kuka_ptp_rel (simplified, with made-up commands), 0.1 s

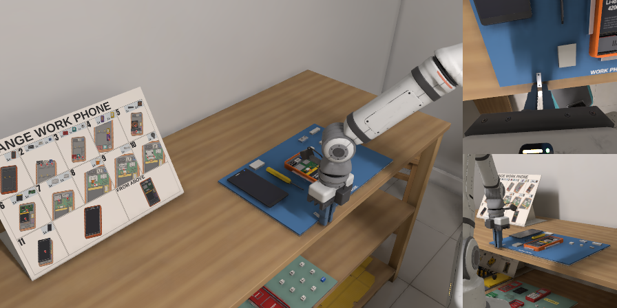R joints -18 18 118 0 43 38, 482 133 18, 0 0 -100, -35 -94 0, 9. Torso joints 347. Camera 306 948 775, 39 -72 -58, -88 -47 0

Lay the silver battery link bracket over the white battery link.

PTP_REL {A1 0.39, A2 -0.49, A3 -0.51, A4 0.00, A5 1.04, A6 -1.64}
GRIP(8.6)
